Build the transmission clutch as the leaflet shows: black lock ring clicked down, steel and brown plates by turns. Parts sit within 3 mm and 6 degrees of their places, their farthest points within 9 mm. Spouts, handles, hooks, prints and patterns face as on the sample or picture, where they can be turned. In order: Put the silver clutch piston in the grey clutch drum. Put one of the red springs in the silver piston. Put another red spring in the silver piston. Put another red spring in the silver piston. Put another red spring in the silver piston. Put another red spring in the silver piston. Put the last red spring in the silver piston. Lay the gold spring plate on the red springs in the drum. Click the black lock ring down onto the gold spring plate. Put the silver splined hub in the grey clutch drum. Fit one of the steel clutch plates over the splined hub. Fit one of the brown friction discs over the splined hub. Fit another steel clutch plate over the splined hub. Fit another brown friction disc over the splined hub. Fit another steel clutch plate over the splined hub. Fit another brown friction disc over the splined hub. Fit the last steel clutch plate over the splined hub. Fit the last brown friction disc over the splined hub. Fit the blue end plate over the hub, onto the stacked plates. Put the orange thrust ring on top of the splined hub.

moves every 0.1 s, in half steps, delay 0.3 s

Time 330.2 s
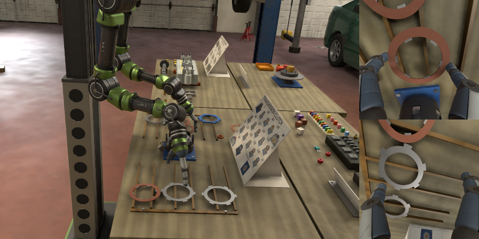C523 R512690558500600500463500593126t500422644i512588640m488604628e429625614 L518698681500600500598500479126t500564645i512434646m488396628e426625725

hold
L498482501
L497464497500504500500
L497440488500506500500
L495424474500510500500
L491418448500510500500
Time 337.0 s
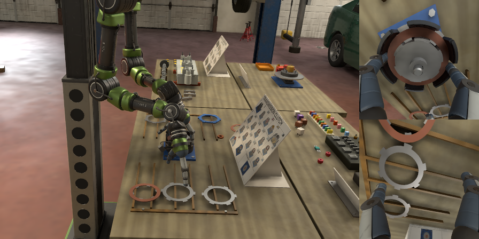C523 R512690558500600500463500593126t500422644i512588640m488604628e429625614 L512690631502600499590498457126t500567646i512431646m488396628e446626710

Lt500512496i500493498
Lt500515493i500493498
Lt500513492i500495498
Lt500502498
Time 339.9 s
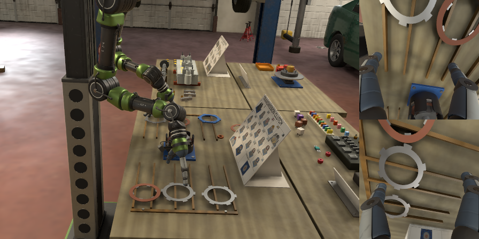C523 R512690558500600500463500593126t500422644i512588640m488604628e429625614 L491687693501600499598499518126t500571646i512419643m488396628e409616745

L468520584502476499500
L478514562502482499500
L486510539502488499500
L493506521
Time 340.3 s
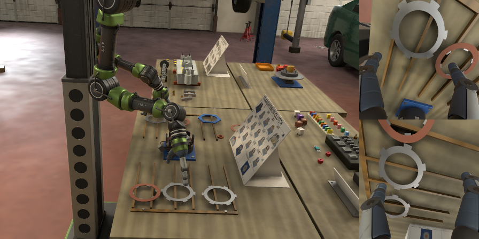C523 R512690558500600500463500593126t500422644i512588640m488604628e429625614 L484692712500600499593500537126t500571646i512419643m488396628e391609736

hold
hold
hold
hold
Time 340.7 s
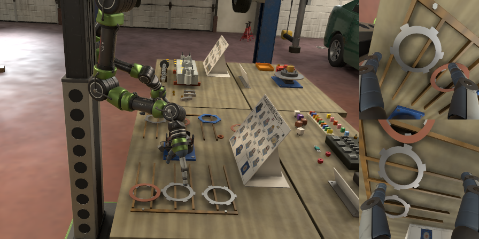C523 R512690558500600500463500593126t500422644i512588640m488604628e429625614 L481694721500600500589500545126t500571646i512419643m488396628e385607724

hold
hold
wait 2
L502500499
hold
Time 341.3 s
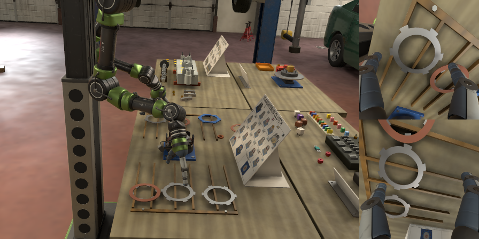C523 R512690558500600500463500593126t500422644i512588640m488604628e429625614 L481694721500600500589500545126t500571646i512419643m488396628e385607724

hold
hold
Lt500507498i500493496
hold
Li500494497
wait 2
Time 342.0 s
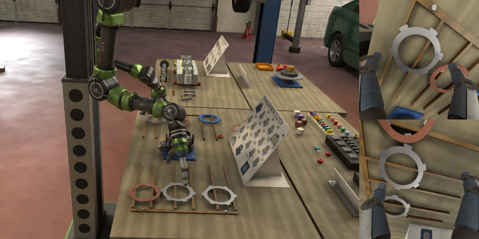C523 R512690558500600500463500593126t500422644i512588640m488604628e429625614 L481694721500600500589500545126t500572646i512419643m488396628e386607724

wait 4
L498518501
L496534499
L496542499
L496540501
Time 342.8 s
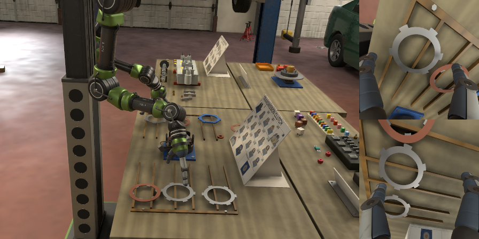C523 R512690558500600500463500593126t500422644i512588640m488604628e429625614 L481695721500600500589500545126t500578644i512413640m488396628e386608724

L500532500
L500526500
hold
hold
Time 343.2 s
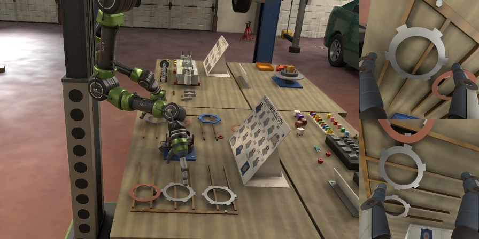C523 R512690558500600500463500593126t500422644i512588640m488604628e429625614 L481701721500600500589500545126t500578644i512413640m488396628e387609724

L498502501
hold
hold
Lt500493501i500512506
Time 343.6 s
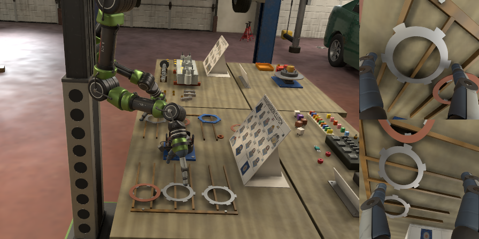C523 R512690558500600500463500593126t500422644i512588640m488604628e429625614 L481704721500600500589500545126t500578644i512413640m488396628e388609724

Li500511505
Lt500492501i500510504
Li500507502
Lt500494501i500508502
Lt500493502i500510503
Lt500491502i500513504
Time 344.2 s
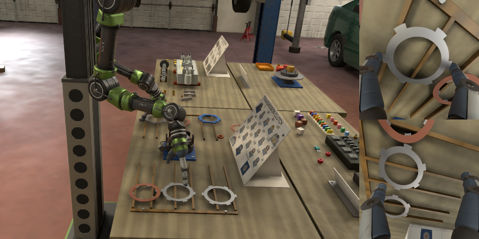C523 R512690558500600500463500593126t500422644i512588640m488604628e429625614 L481704721500600500589500545126t500572645i512422644m488396628e388609724

Lt500489503i500516505
Lt500488503i500517505
Lt500487504
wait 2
L500498500
L500496500
L500492500
L500490500
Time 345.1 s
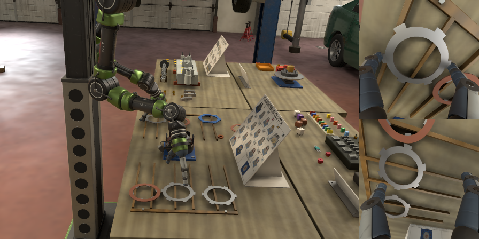C523 R512690558500600500463500593126t500422644i512588640m488604628e429625614 L481704721500600500589500545126t500569646i512423644m488396628e388609724

L500486500
L500482500
L500478500
L500478500
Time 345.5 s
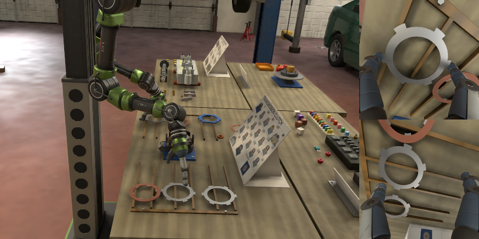C523 R512690558500600500463500593126t500422644i512588640m488604628e429625614 L481703721500600500589500545126t500569646i512422644m488396628e388609724

L498484501
L500488500
hold
hold
